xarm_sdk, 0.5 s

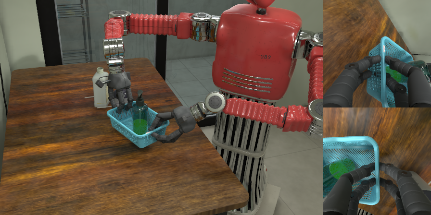R 481 -381 104, 7 16 -98, -37 -91 -17, 0, tips 19 -8 146, 18 5 147, -18 6 146, -18 -7 146. L 553 -196 94, 42 -74 -53, -27 -66 70, 2, tips 18 20 146, 18 1 144, -18 -18 145, -18 2 144. Camera 1435 248 784, -78 -37 -51, -45 89 3
right.set_servo_cartesian([480.7, -381.0, 103.9, -170.1, -0.4, -22.2])
right.set_gripper_position(0)
right.move_thumb(18.5, -7.5, 146.1)
right.move_index(18.4, 5.2, 146.6)
right.move_middle(-18.4, 5.5, 145.6)
right.move_ring(-18.4, -7.4, 146.1)
left.set_servo_cartesian([553.1, -195.6, 93.7, 127.2, -28.6, 9.8])
left.set_gripper_position(17)
left.move_thumb(17.8, 19.9, 146.1)
left.move_index(18.4, 1.4, 143.8)
left.move_middle(-18.4, -18.3, 145.2)
left.move_ring(-18.4, 1.7, 144.4)

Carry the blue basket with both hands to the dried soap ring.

right.set_servo_cartesian([447.3, -306.4, 83.7, -169.8, -0.1, -22.1])
right.move_thumb(18.5, 9.0, 137.8)
right.move_index(18.4, -18.9, 132.6)
right.move_middle(-18.4, -15.4, 133.7)
right.move_ring(-18.4, 15.4, 133.5)
left.set_servo_cartesian([519.5, -121.0, 75.1, 126.1, -27.9, 10.3])
left.set_gripper_position(0)
left.move_thumb(18.4, 3.4, 139.2)
left.move_index(17.4, 16.4, 134.8)
left.move_middle(-18.4, 4.0, 135.8)
left.move_ring(-18.4, -15.3, 133.2)
